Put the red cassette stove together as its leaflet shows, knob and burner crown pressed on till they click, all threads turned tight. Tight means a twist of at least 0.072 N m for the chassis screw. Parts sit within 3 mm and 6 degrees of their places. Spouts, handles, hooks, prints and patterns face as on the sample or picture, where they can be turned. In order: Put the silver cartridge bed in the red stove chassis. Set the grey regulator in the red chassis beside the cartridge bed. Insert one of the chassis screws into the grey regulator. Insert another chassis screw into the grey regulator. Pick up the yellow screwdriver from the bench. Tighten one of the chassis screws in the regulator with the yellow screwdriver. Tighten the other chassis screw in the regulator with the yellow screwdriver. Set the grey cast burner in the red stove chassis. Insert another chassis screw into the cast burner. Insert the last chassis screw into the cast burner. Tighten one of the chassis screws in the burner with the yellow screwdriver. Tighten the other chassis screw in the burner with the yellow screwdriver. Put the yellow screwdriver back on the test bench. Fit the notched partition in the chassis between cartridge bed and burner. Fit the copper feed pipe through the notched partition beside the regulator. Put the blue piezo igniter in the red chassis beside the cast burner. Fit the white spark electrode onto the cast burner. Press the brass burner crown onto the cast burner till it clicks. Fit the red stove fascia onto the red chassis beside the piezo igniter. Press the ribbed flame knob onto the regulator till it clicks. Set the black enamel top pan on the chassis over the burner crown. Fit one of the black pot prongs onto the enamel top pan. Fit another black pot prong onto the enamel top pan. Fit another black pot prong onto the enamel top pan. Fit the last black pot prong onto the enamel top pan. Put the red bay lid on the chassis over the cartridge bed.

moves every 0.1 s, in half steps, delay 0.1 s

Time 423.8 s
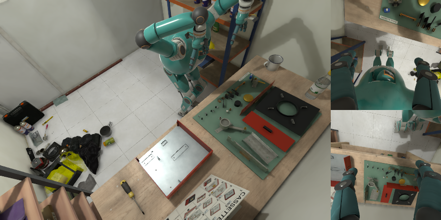C556 R525662438500600499562500579126t500425646i512574647m488574647e456630447 L590669488500600499439499421126t500575645i512426647m488426647e622628553

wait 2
B501497498
B502494496
B504491494
B505489493
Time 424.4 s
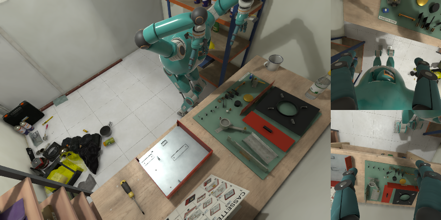C556 R524661436500600499562501578126t500425646i512574647m488574647e455630446 L589669486500600499438499421126t500575645i512426647m488426647e622628551

B506486491
B506484490
B507481488
B508479486
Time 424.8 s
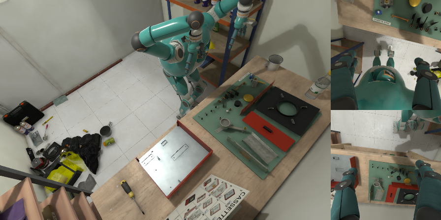C556 R519662429500600499564500576126t500425646i512574647m488574647e451630442 L585669477500600499436499423126t500575645i512426647m488426647e620628543

B510476484
B511474483
B511472482
B511470481
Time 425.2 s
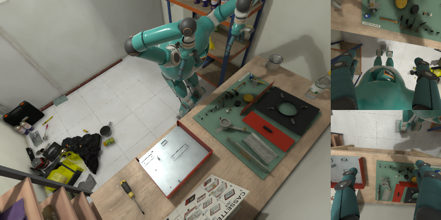C556 R510662418500600499568500573126t500425646i512574647m488574647e443630435 L578669462500600499432499426126t500575645i512426647m488426647e617628527

B512469480
B513467479
B513465478
B514464477
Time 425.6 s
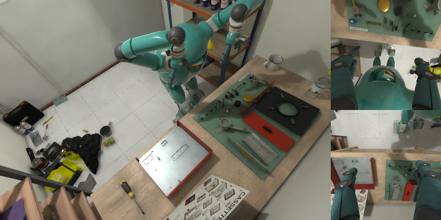C556 R497661404500600499573500569126t500425646i512574647m488574647e432630425 L568669444500600499428499431126t500575645i512426647m488426647e611628507

B514463476
B515462475
B515461475
B515461475
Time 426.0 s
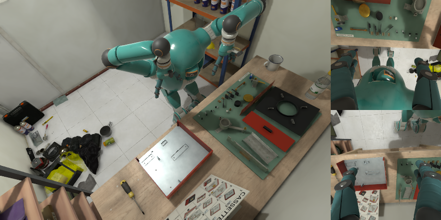C556 R481662389500600499578500563126t500425646i512574647m488574647e418630415 L555669424500600499423499436126t500575645i512426647m488426647e602628483

B515460474
B515460474
B515461474
B515461475
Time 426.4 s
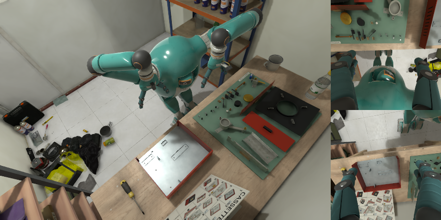C556 R460662373500600499583500556126t500425646i512574647m488574647e398630404 L537669401500600499417500444126t500575645i512426647m488426647e589628453

B515461475
B515462475
B515463476
B514464477
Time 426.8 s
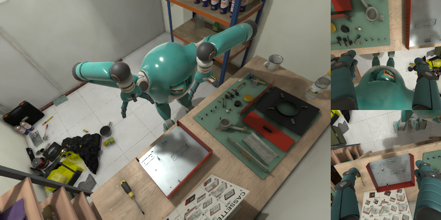C556 R442662361500600499587500549126t500425646i512574647m488574647e382630396 L521669382500600499413500450126t500575645i512426647m488426647e576628431

B513465478
B513466478
B513468479
B512470480
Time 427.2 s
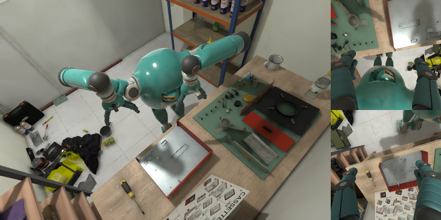C556 R425662351500600499590500544126t500425646i512574647m488574647e367630390 L505669367500600499410500456126t500575645i512426647m488426647e563628412

B511472482
B510474483
B509476484
B508478486
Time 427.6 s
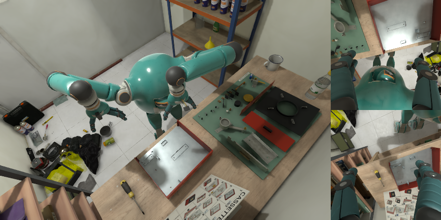C556 R411662344500600499592500539126t500425646i512574647m488574647e355630386 L492669356500600499408500461126t500575645i512426647m488426647e552628397

B508480488
B507483489
B506486490
B505488492
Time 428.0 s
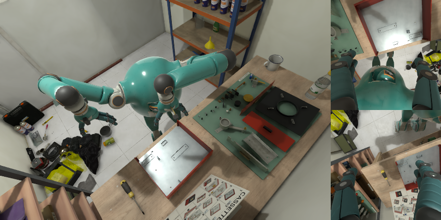C556 R402662340500600499594500535126t500425646i512574647m488574647e348630384 L483669349500600499407500464126t500575645i512426647m488426647e545628388

B504491494
B502494496
B501497498
hold
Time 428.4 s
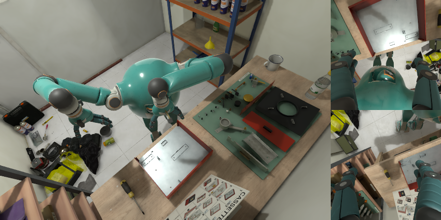C556 R398662338500600499594500534126t500425646i512574647m488574647e345630383 L479669346500600499406500465126t500575645i512426647m488426647e542628385

hold
hold
hold
hold
hold
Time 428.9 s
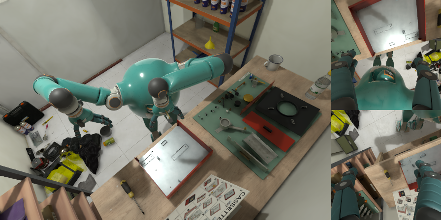C556 R398662338500600499594500534126t500425646i512574647m488574647e345630383 L479669347500600499406499465126t500575645i512426647m488426647e542628385

R495502497
R488504495499502498500
R481508494499504496500
R476510491499504496500e479520500
R473514488500504494500e479522500
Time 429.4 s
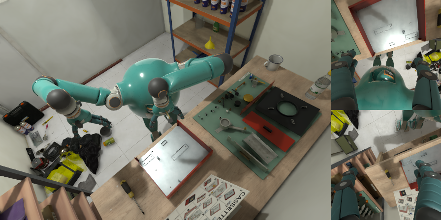C556 R395663337502600499595499532126t500425646i512574647m488574647e341634383 L479669347500600499406499465126t500575645i512426647m488426647e542628385

R472520486500504494500
R472524484500502494500
R473528481501502496500e472540486
R477532480501500496500e475542481
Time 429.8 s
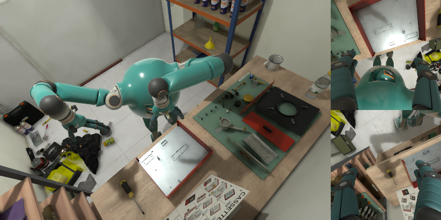C556 R389667334507600499595494530126t500425646i512574647m488574647e335641381 L479669347500600499406499465126t500575645i512426647m488426647e542628385

R481534479501498496500e477542476
R487536479503496497500e482542470
R495538478504494499500e487540466
R503538478502492499500e492538463
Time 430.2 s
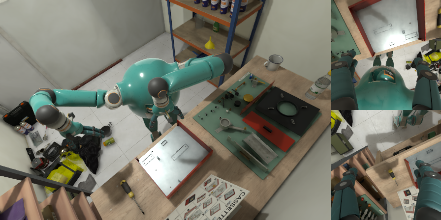C556 R385675329511599501594490532126t500425646i512574647m488574647e331650375 L479669347500600499406499465126t500575645i512426647m488426647e542628385

R510534478501492502500e498532461
R515532480499490504500e503528457
R517528482499488504500e505524458
R522524482500488506500
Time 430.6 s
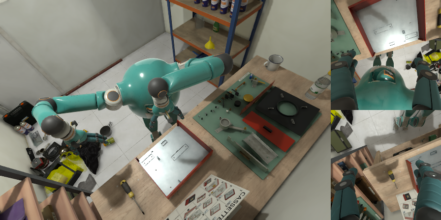C556 R387682325510600502592490537126t500425646i512574647m488574647e331655368 L479669347500600499406499465126t500575645i512426647m488426647e542628385

R522520482498488507500
R520516485498490507500
R518512490498490507500
R516510493496492508500
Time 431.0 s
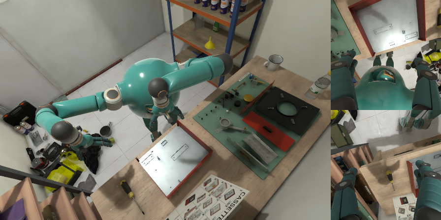C556 R391687321504600502589496546126t500425646i512574647m488574647e335658359 L479669347500600499406499465126t500575645i512426647m488426647e542628385

R513506494496494506500
R509504495497496503500e508496493
R505502496499496503500e505494496
hold
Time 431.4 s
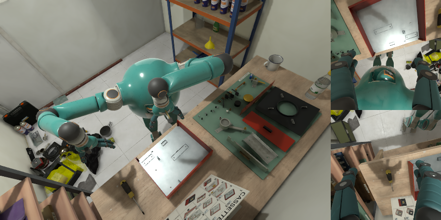C556 R394688320500600500587500550126t500425646i512574647m488574647e336658356 L479669347500600499406499465126t500575645i512426647m488426647e542628385

hold
hold
L510504499t500495500i500505500m500505500
L525510498t500488500i500512500m500512500
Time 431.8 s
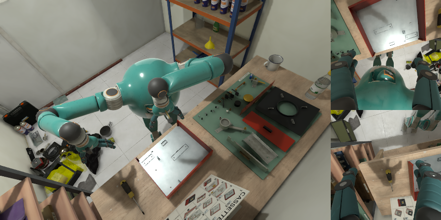C556 R394688320500600500586500550126t500425646i512574647m488574647e336658356 L480669347500600499406499465126t500575645i512426647m488426647e542628385

L549518497500498500500t500488500i500512500m500512500
L572526495500496500500t500490500i500511500m500511500
L587534495500496500500t500493500i500511500m500511500
L593536495500496500500t500495500i500511500m500511500
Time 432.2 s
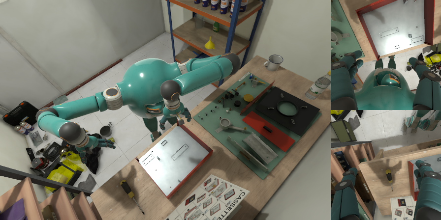C556 R394688320500600500586500550126t500425646i512574647m488574647e336658356 L495675345500600499407499463100t500560646i512443647m488443647e554633389

L595536494502496499500t500495500i500511500m500511500e562528535
L596536492502496499500t500494500i500511500m500511500e557526538
L596536492500494500500t500492500i500511500m500511500
L597538494t500491500i500511500m500511500
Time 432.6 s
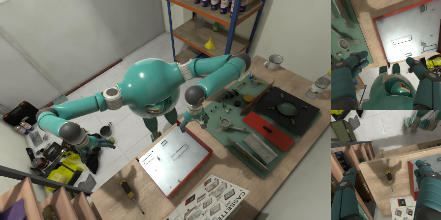C556 R394688320500600500586500550126t500425646i512574647m488574647e336658356 L516683344499600500408499460079t500553646i512456647m488456647e567639397

L597538494499496498500t500491500i500512500m500512500
L595536494499496498500t500491500i500512500m500512500
L595536494500496500500t500492500i500512500m500512500
L596536492500494500500t500492500i500513500m500513500e530524534
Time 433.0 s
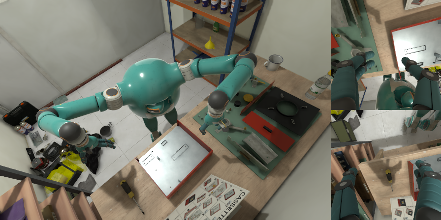C556 R394688320500600500586500550126t500425646i512574647m488574647e336658356 L537691343499600499410499457055t500542646i512470647m488470647e577647405

L596536492t500489500i500513500m500513500e524522530
L595538494499496498500t500488500i500506500m500506500e522522529
L595538494502496499500t500487499i500506499m500506499e521526525
L596536492500496500500t500487499e517522520
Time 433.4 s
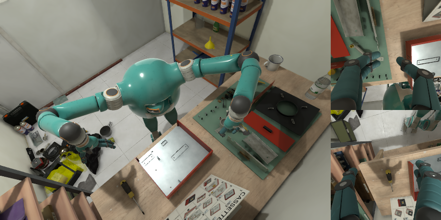C556 R394688320500600500586500550126t500425646i512574647m488574647e336658356 L558699341499600500411499454031t500529646i512481647m488481647e582652411

L596536492499494498500t500496499i500504499m500504499e514520517
L595536494t500485494i500514495m500514495e510516511
L597536494500496500500t500495500i500501500m500501500
L596536492500496500500t500498501
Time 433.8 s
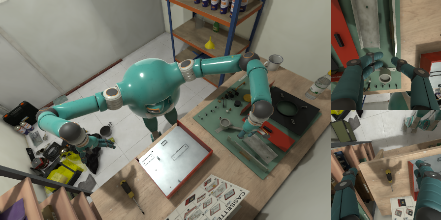C556 R394688320500600500586500550126t500425646i512574647m488574647e336658356 L577706340500600500413500452011t500517643i512489644m488489644e584655413

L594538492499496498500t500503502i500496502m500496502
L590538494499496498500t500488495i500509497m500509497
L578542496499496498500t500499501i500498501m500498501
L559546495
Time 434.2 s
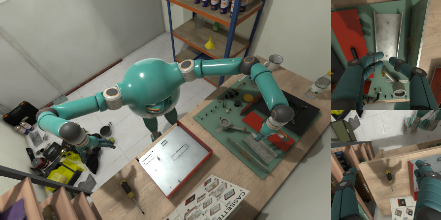C556 R394688320500600500586500550126t500425646i512574647m488574647e336658356 L599716338500600500414500448004t500511643i512490645m488490645e585662411

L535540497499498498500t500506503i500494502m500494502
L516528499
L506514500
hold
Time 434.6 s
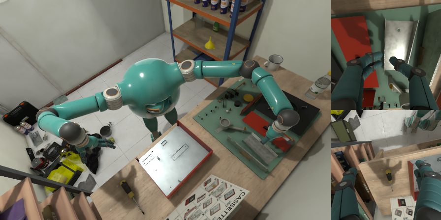C556 R394688320500600500586500550126t500425646i512574647m488574647e336658356 L605723338500600500415500448016t500517645i512484647m488484647e586665410

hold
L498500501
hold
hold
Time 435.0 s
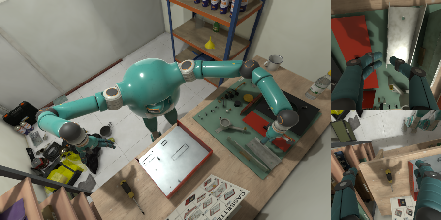C556 R394688320500600500586500550126t500425646i512574647m488574647e336658356 L604723338500600500415500448016t500517646i512484647m488484647e586665410

hold
L503504491
L505512484500498500500
L505528482
L504540486500498500500
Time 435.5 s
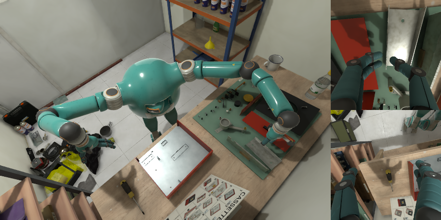C556 R394688320500600500586500550126t500425646i512574647m488574647e336658356 L605724336500600500415500447016t500517646i512484647m488484647e585665408

L502542493
L499536498
L500526500
L501516502
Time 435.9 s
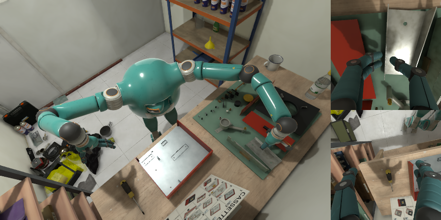C556 R394688320500600500586500550126t500425646i512574647m488574647e336658356 L606733334500600500416500446016t500517646i512484647m488484647e585669406

hold
hold
hold
Lt500496500i500504500m500504500
Lt500495500i500505500m500505500
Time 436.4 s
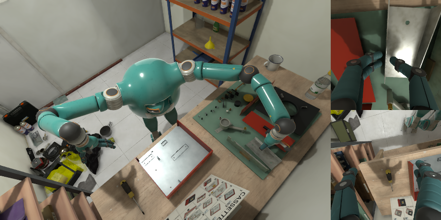C556 R394688320500600500586500550126t500425646i512574647m488574647e336658356 L606735334500600500416500446016t500517646i512484647m488484647e585670406

Lt500495500i500505500m500505500
Lt500495500i500505500m500505500
Lt500495500i500505500m500505500
Lt500495500i500505500m500505500
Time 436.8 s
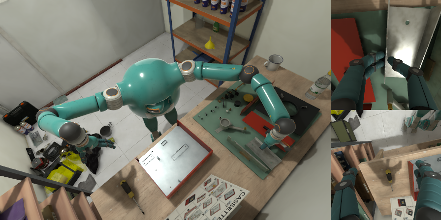C556 R394688320500600500586500550126t500425646i512574647m488574647e336658356 L606735334500600500416500446003t500511646i512490647m488490647e585670406

Lt500497500i500503500m500503500
Lt500486493i500511495m500511495
Lt500473481i500522487m500522487
Lt500464472i500529481m500529481
hold
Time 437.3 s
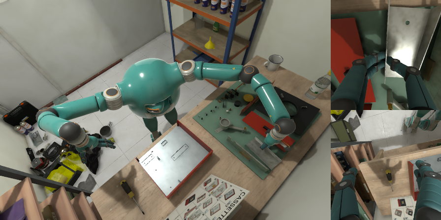C556 R394688320500600500586500550126t500425646i512574647m488574647e336658356 L606735334500600500416500446000t500507645i512494646m488494646e585670406

Lt500466474i500529482m500529482
L499496498
L499492498
L500486500
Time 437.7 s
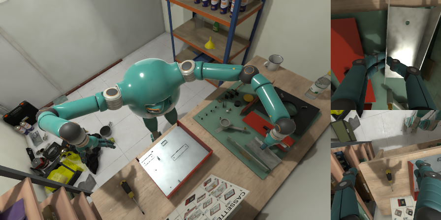C556 R394688320500600500586500550126t500425646i512574647m488574647e336658356 L606734334500600500416500446000t500506644i512494646m488494646e585670406

L500476500
L500454500
L500432500e496472501
L500422500e490468501
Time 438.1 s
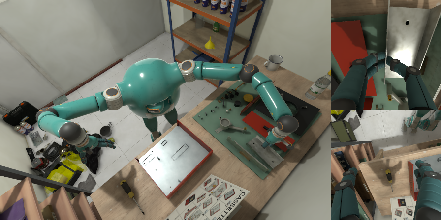C556 R394688320500600500586500550126t500425646i512574647m488574647e336658356 L606725334500600500416500446000t500506644i512494646m488494646e584666406

L498428501e490468495
L489452499e494482500
L477474499e498488507
L453486498500498500500
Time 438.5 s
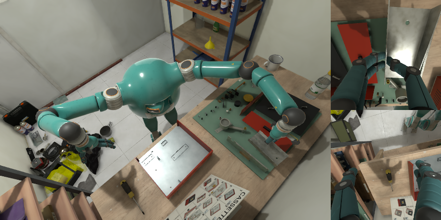C556 R394688320500600500586500550126t500425646i512574647m488574647e336658356 L603714334500600500416500446000t500506644i512494646m488494646e583661406

L430484498498496501500
R500500500 L410484496
L399490495501496502500
L394492490
